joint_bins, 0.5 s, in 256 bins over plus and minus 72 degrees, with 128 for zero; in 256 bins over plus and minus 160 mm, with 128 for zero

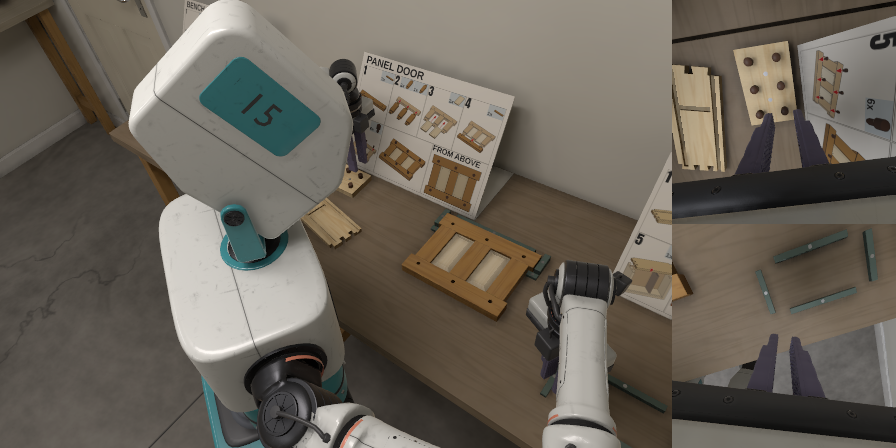R joints 115 52 -110 107 -76 85 49, 442 -250 137, 1 0 -100, 4 -100 0, 18. L joints 84 87 -85 105 -90 89 -43, 377 476 70, 0 0 -100, 87 49 0, 28. Torso joints 362. Base. Camera 92 -547 994, 13 67 -73, 93 -34 -15

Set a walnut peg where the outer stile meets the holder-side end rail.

128 128 128 128 128 128 128 35 121 127 124 127 125 118 128 56 128 128 128 128
